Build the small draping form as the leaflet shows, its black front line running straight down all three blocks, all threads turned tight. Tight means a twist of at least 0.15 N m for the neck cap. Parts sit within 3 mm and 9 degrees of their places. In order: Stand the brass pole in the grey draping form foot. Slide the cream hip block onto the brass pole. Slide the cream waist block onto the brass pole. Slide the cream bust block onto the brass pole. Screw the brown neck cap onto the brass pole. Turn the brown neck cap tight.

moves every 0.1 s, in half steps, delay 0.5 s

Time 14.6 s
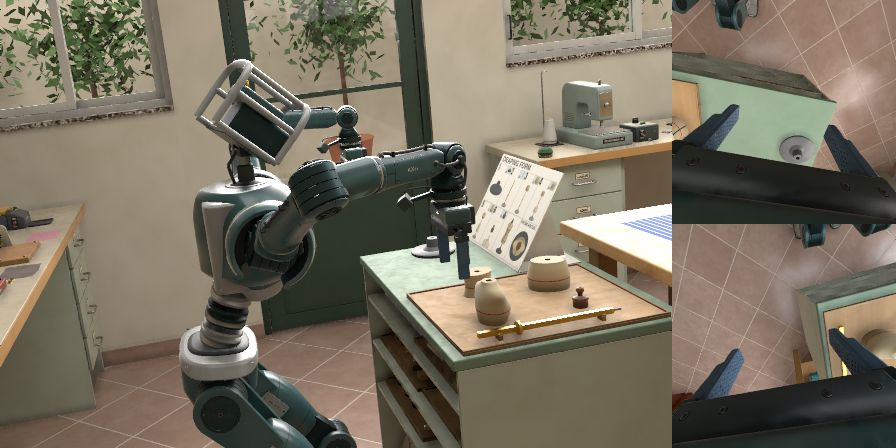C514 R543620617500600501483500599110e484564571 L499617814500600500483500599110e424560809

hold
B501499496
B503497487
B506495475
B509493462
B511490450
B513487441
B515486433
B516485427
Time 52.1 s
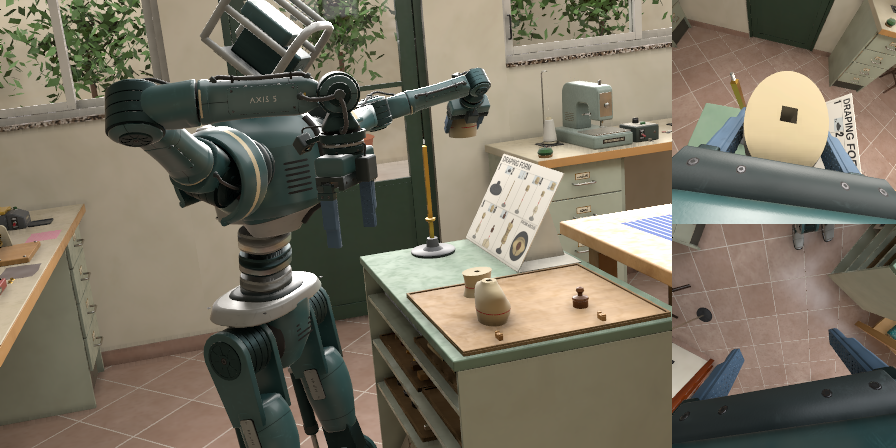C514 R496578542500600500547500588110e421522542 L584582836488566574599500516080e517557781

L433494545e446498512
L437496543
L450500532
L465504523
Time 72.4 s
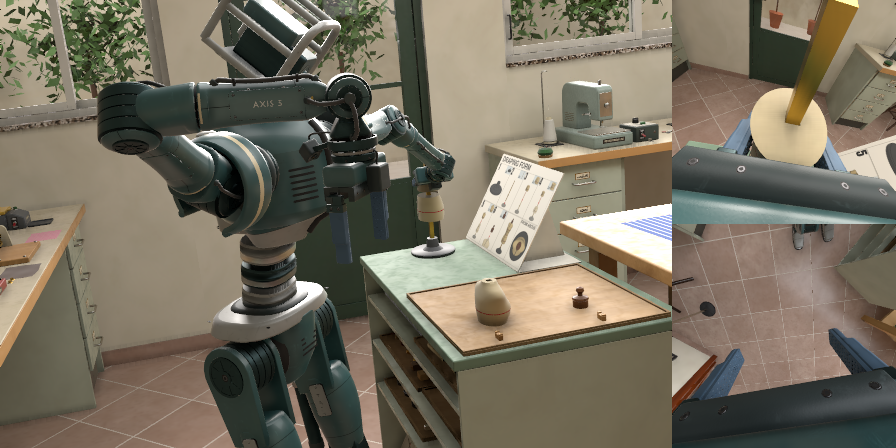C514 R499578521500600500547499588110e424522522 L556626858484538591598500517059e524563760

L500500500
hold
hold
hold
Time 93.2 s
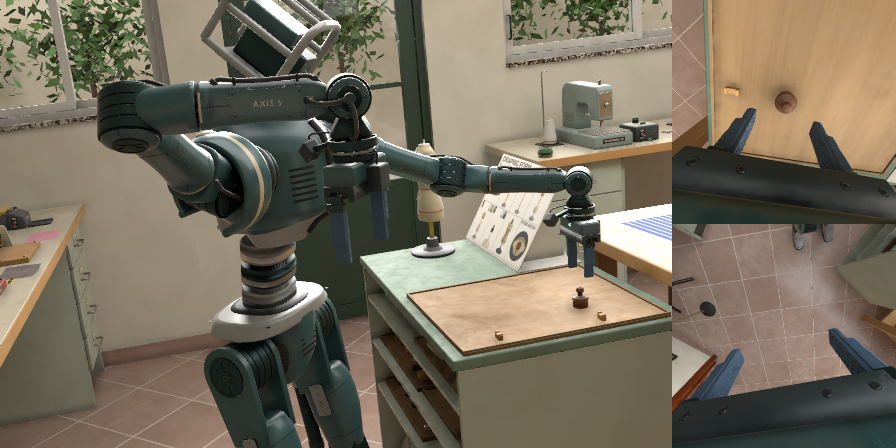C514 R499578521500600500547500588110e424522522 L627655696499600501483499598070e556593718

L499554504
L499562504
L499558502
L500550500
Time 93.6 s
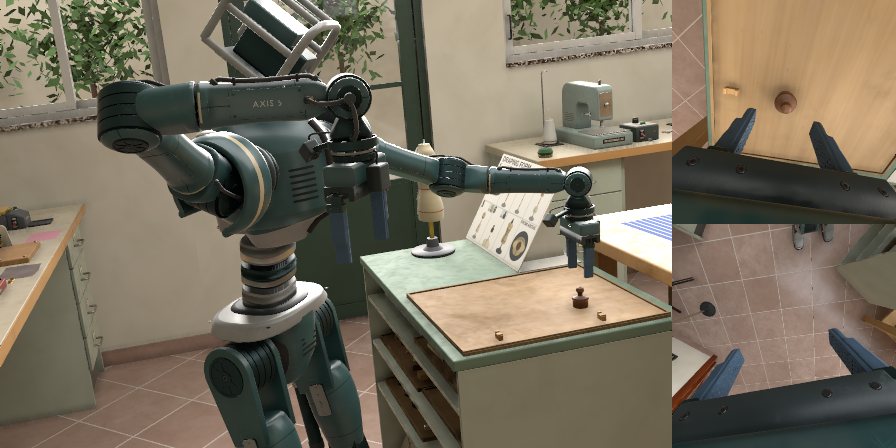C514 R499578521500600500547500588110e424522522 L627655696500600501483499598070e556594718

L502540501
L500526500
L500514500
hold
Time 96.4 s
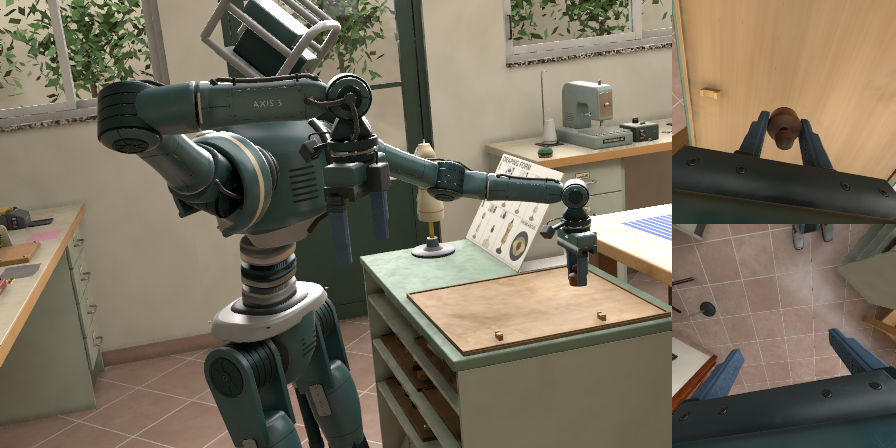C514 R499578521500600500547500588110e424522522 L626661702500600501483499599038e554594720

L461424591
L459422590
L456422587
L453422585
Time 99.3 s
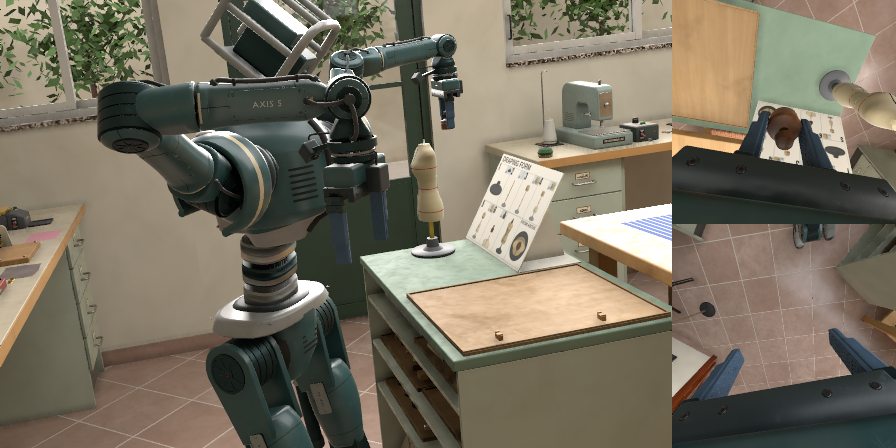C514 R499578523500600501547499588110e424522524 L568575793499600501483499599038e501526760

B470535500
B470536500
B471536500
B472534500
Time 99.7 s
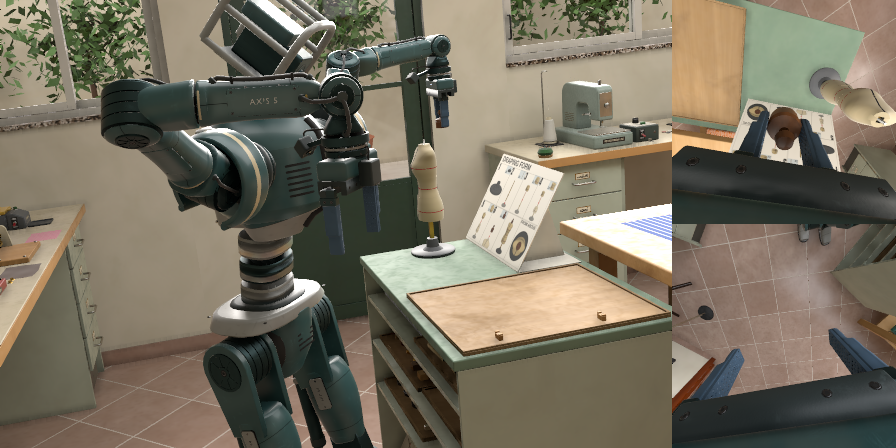C514 R496578536500600500547499588110e421522537 L566575807499600500483499599038e499526772

B474531500
B477528500
B480524500
B484519500
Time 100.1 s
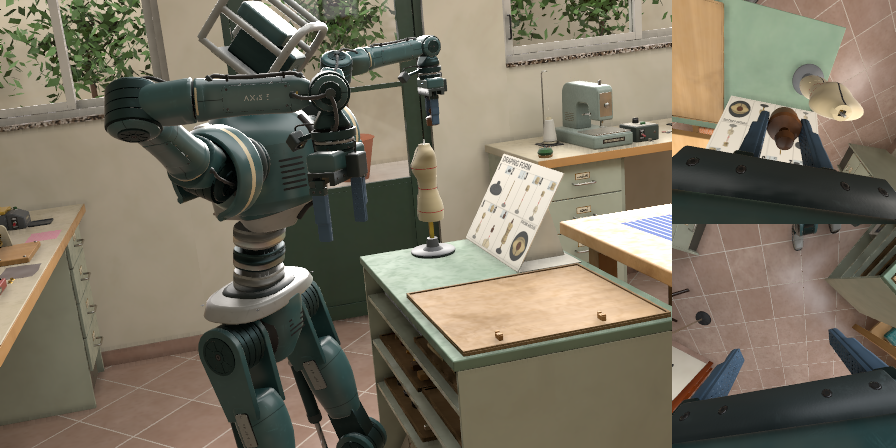C514 R492578556500600500547500588110e417522556 L561575826499600500483500599038e495526792

B488514500
B493508500
hold
hold
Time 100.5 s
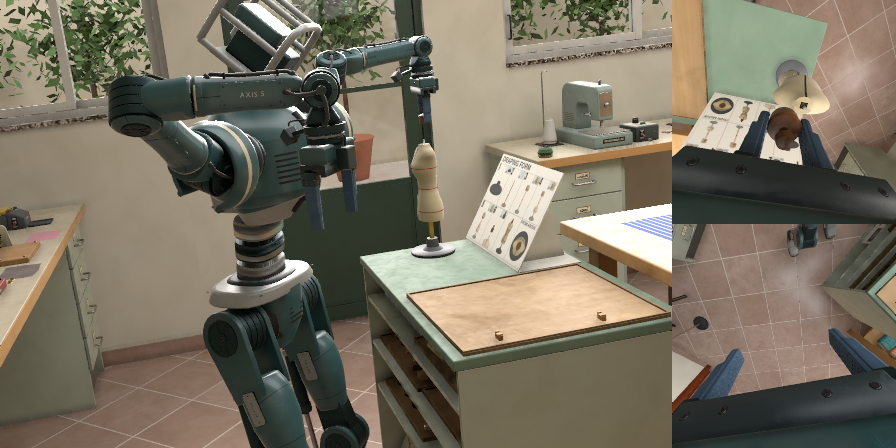C514 R488578573500600500547500588110e414522574 L558575844499600500483500599038e491526810

hold
hold
hold
L500500500500486500500
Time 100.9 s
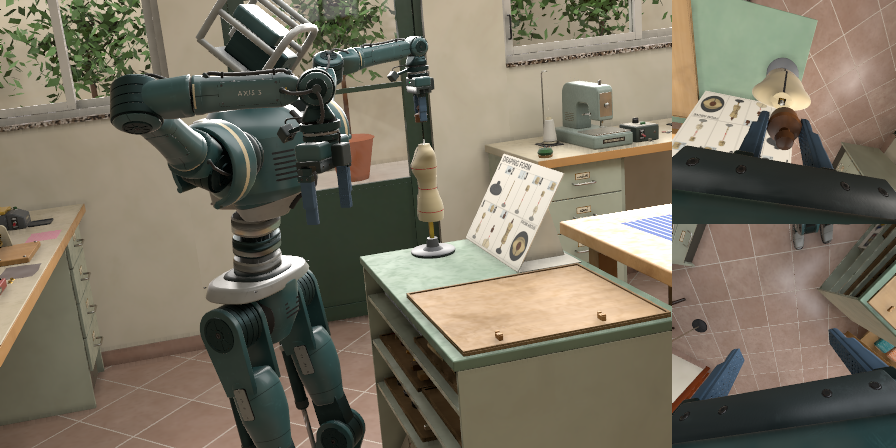C514 R487578582500600500547500588110e412522582 L556575853499600500483500599038e489526818

L498500499500468500500
L497502498500444500500
L497504498500424500500
L497504498498410499500e498480489
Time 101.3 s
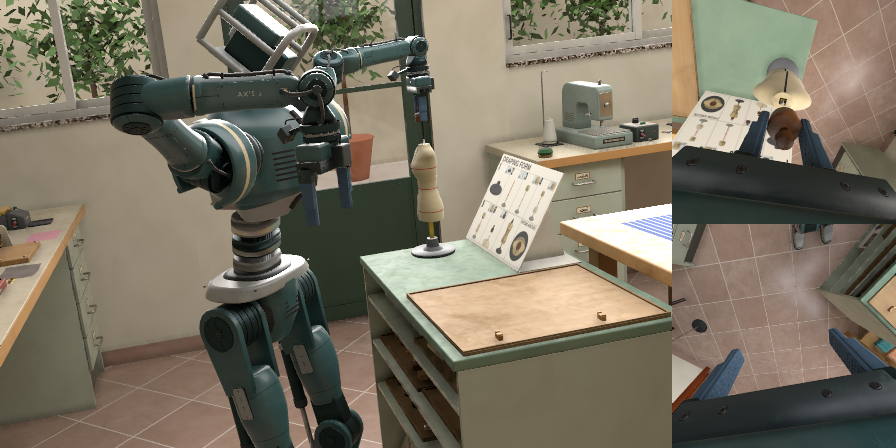C514 R487578581500600500547500588110e412522582 L556575852499600500483500599038e489526818

L495504496500404497500
L495504496501400498500
L495504496500400500500
L497504498498400499500
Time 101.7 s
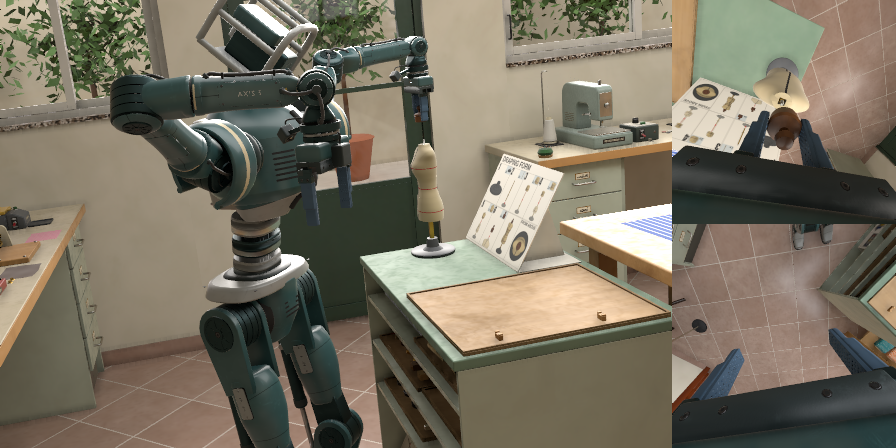C514 R487578581500600500547500588110e412522582 L556575852499600500460499592038e489525817

L497504498498400499500e505476484
L497502498498400499500
L495502496500400500500
L495504496501400498500e496490495
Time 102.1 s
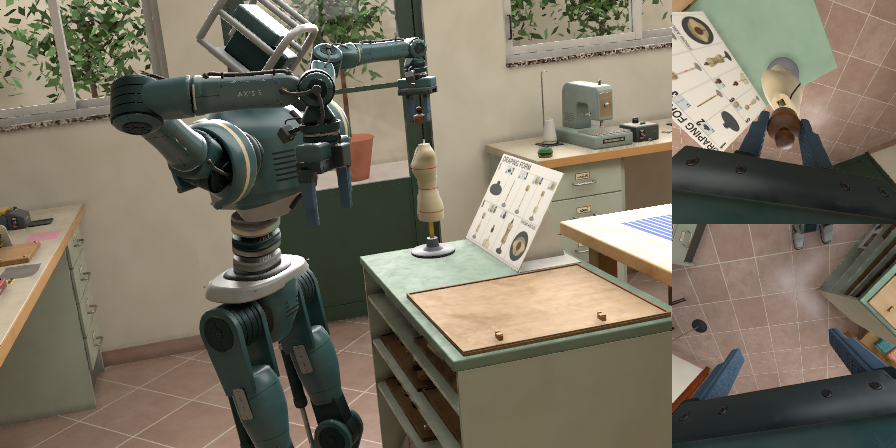C514 R487578581500600500547500588110e412522582 L555576851500600500410500544038e489521815

L494504498501400498500e492498501
L494504498498400499500
L494506498498402499500e496498499
L497510498498410499500e493502502
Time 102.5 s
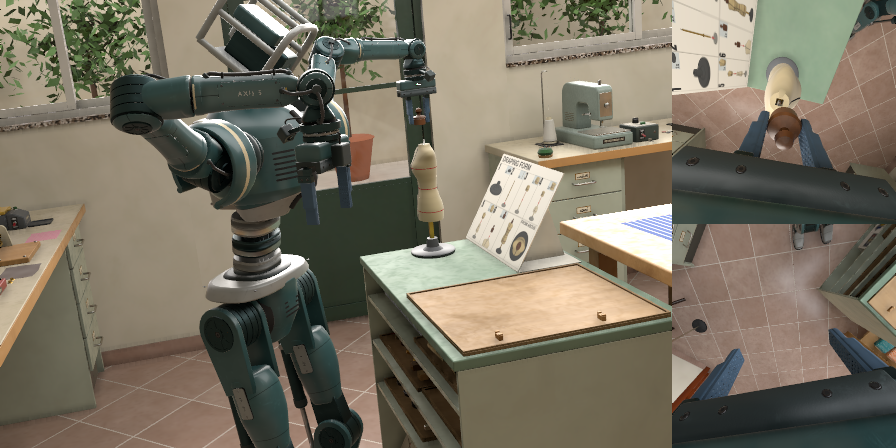C514 R487578581500600500547500588110e412522582 L554577851500600500404500471038e490516812

L498518499498422499500e498498499
L498528499500446500500e504498498
L498536499500470500500
L498532499500486500500
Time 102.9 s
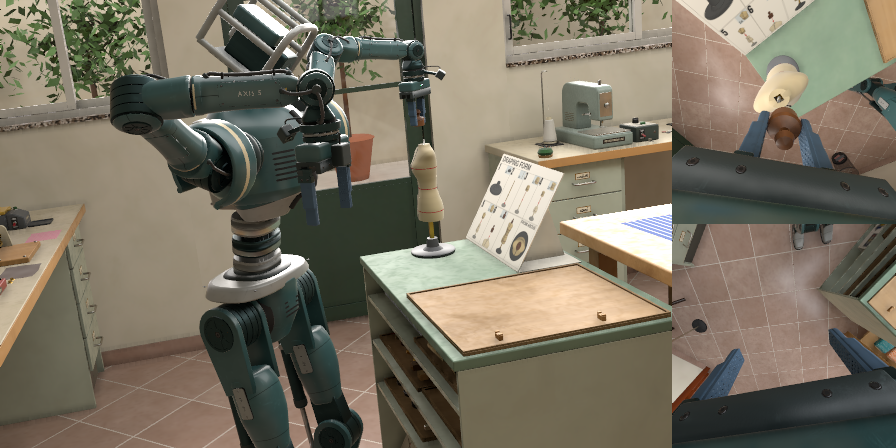C514 R487578581500600500547500588110e412522582 L552578850500600500450500414038e489515811

L500522500
L500512500
L500504500
hold
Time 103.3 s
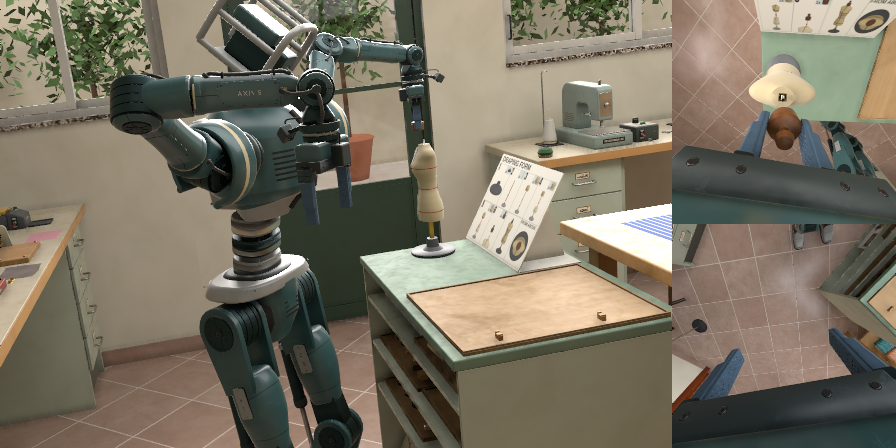C514 R487578581500600500547500588110e412521582 L552582850500600500504500400038e488514811

hold
L508500503
L515502507498500499500
L518502506
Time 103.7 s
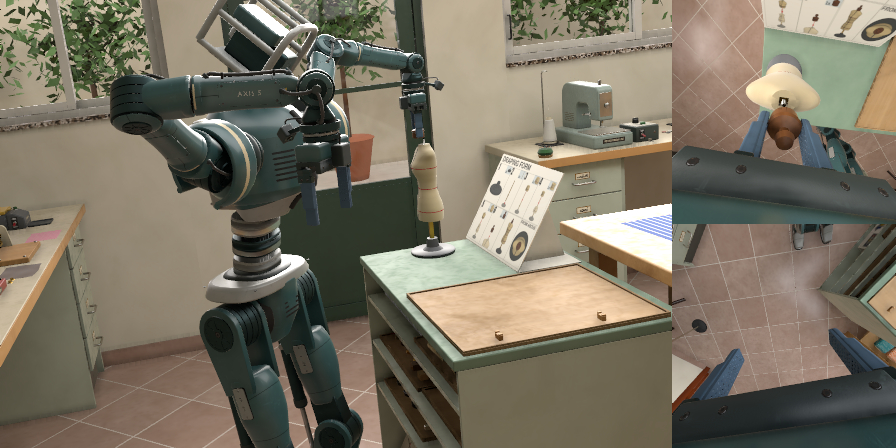C514 R487578581500600500547500588110e412522582 L552587850500600500510500401038e489516811

L516502505498502499500
L510502503
L503502502
L500504500
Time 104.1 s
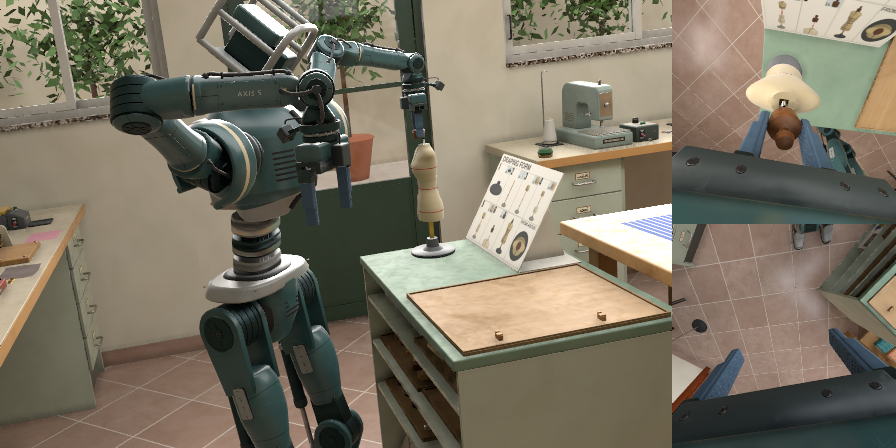C514 R487578581500600500547500588110e412522582 L553587850500600499510499400038e489516812

L500506500
L500506500
L500504500
L500504500
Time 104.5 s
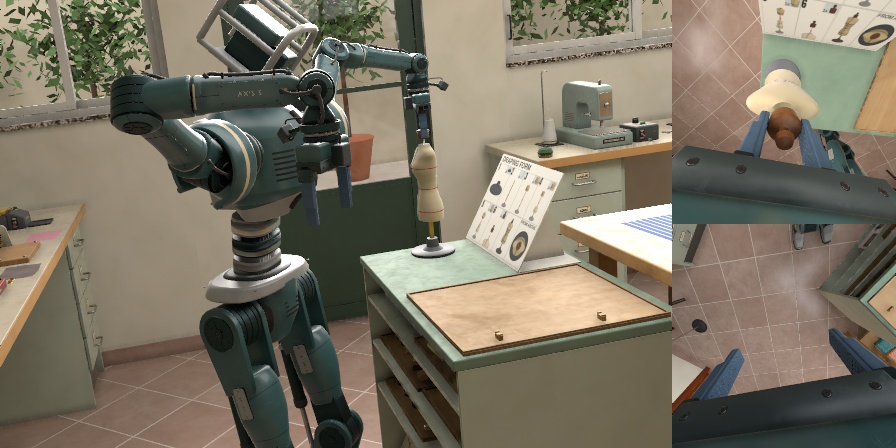C514 R487578581500600500547500588110e412522582 L556588851501600498509498400038e492518813

L501504498
L501504498
L500504500
L499504502
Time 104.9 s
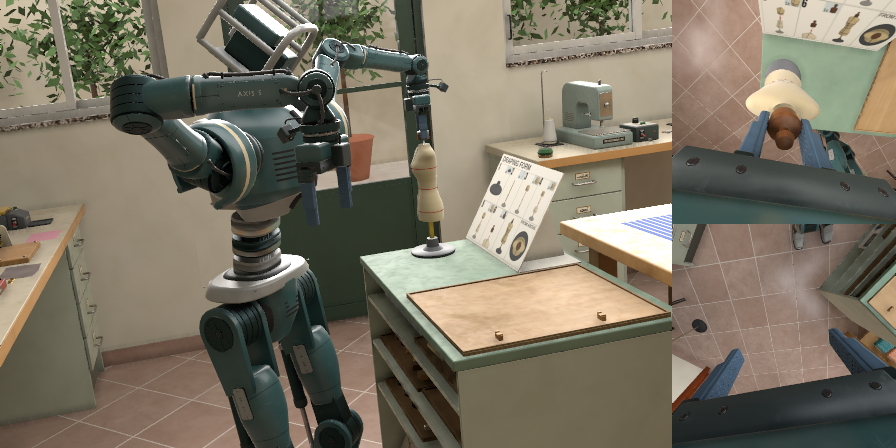C514 R487578581500600500547500588110e412522582 L556589851501600498509498400038e492519813

L500506500
L500506500
hold
hold
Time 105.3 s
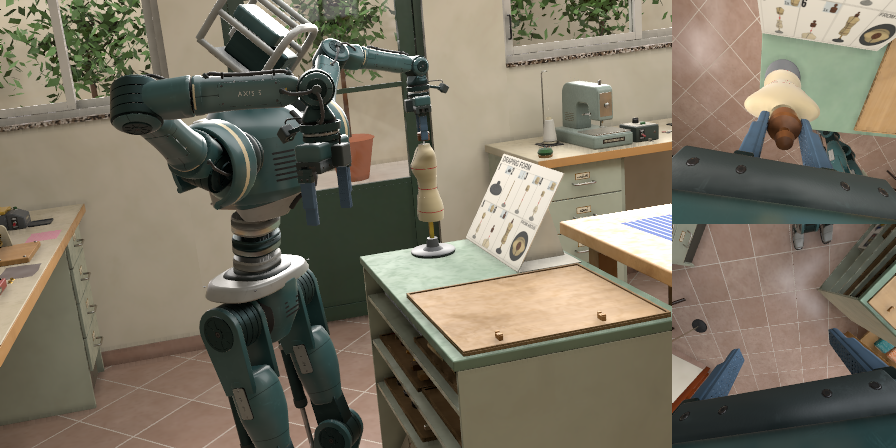C514 R487578581500600500547500588110e412522582 L556590851501600498509498400038e492519813

hold
L499508502
L499512502500508500500
L499510502500548500500
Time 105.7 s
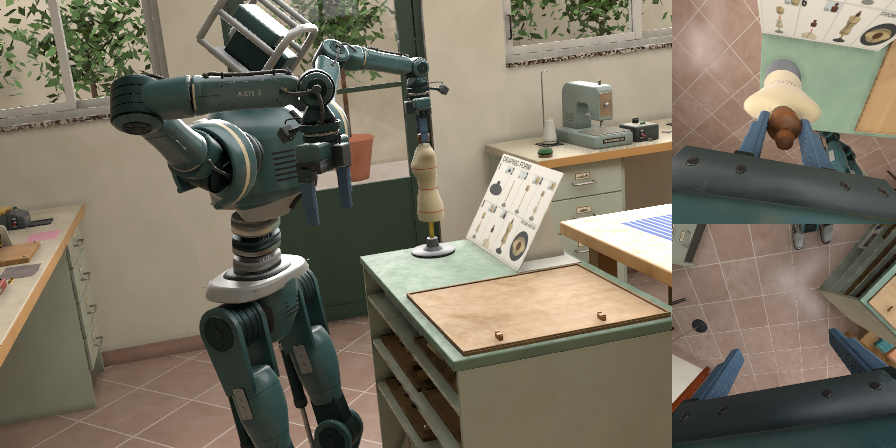C514 R487578581500600500547500588110e412522582 L556591851501600498509498400038e492519813

L500510500500590500500
L500510500500610500500
L500510500502614501500e495522514
L500510500502614501500e497518510
L500510500500616503500
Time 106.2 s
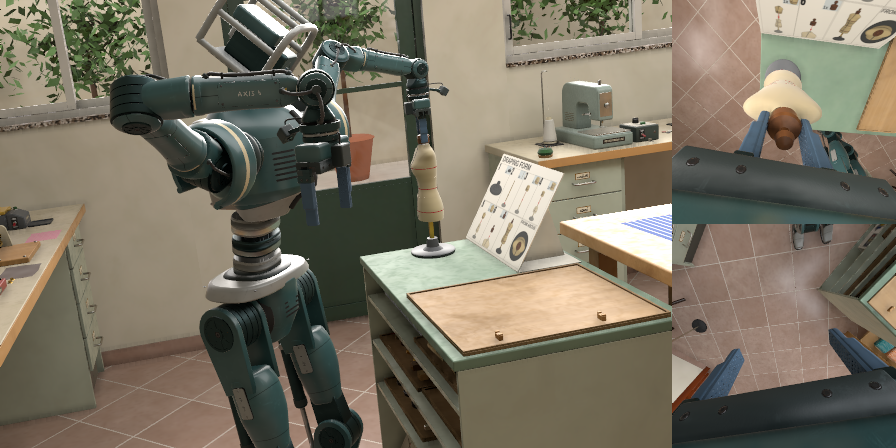C514 R487578581500600500547499588110e412522582 L555592851501600498503498400038e492520814

L500510500499616502500
L500510500499614502500
L498510499500614500500
L500512497502616501500
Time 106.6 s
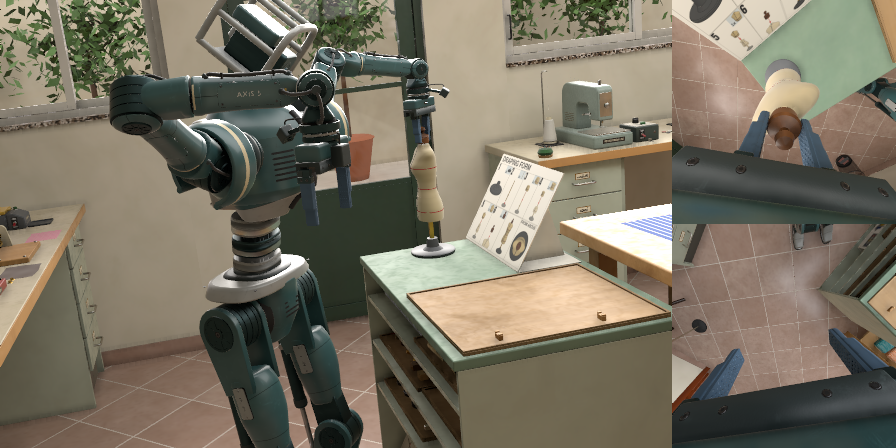C514 R487578581500600500547499588110e412522582 L555592851500600498430499428038e490524817

L501512498500616503500
L500512500500616503500e498516506
L500512500499616502500e501512506
L499512502499616502500
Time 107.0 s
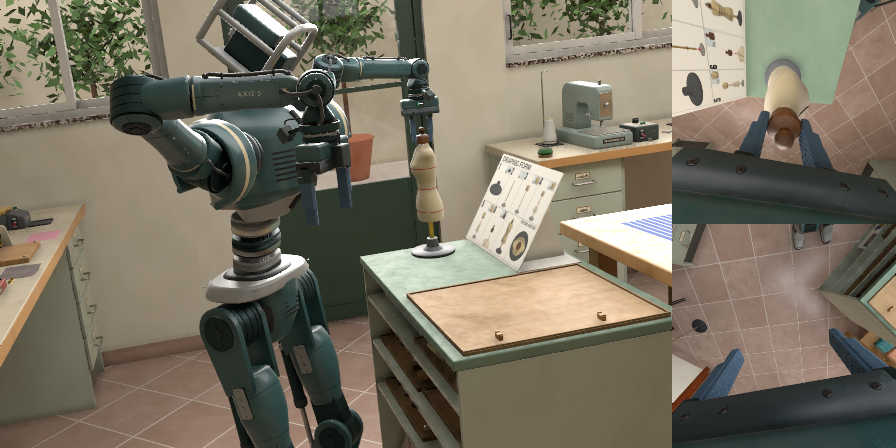C514 R487578581500600500547499588110e412522582 L555591851499600498400500505038e488529819

L500512500500616503500
L500512500502614501500
L500512500500616500500
L500512500499616502500
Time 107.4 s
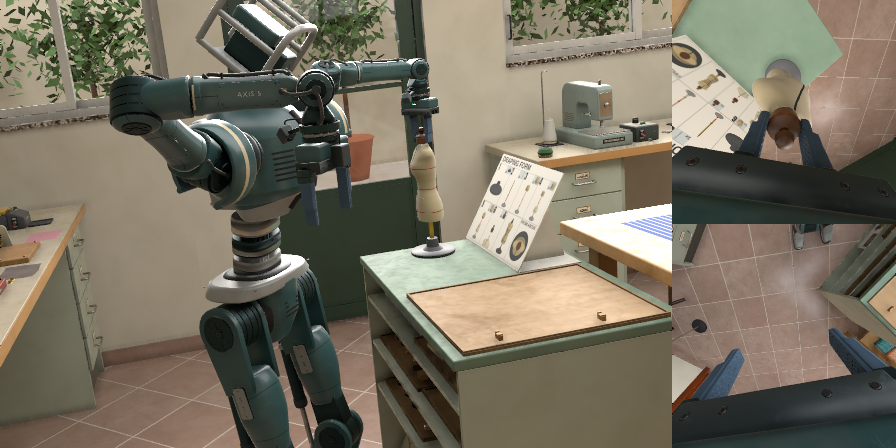C514 R487578581500600500547499588110e412522582 L555591851499600500438500578038e487533821

L502512501499616502500
L500512500499616502500
L500514500499616502500
L501514498499616502500
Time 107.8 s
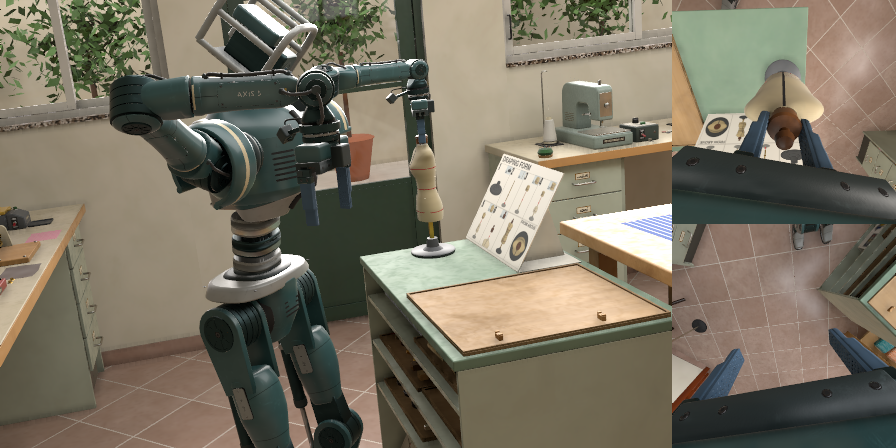C514 R487578581500600500547499588110e412522582 L555591851500600501517499598038e486536822

L501514498499616502500
L500514500499616502500
L502514501499614502500
L502514501500606503500
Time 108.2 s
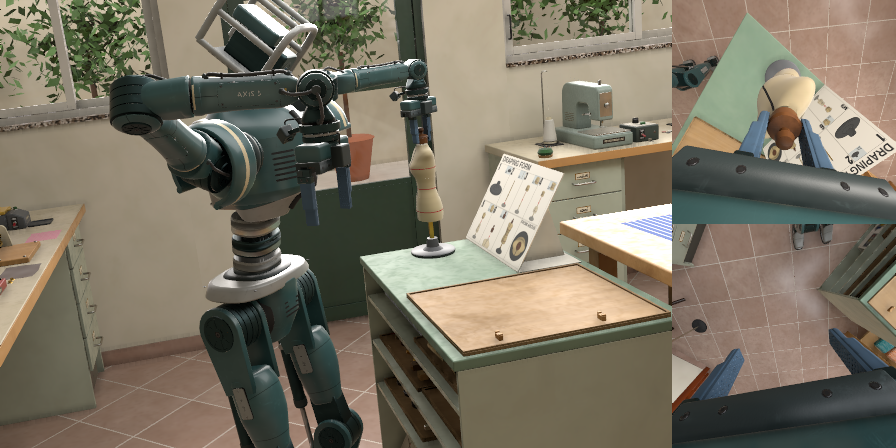C514 R487578581500600500547499588110e412522582 L555591851501600502586498552038e484539823

L502514501500568503500
L502514501499526502500
L502514501499506502500
hold
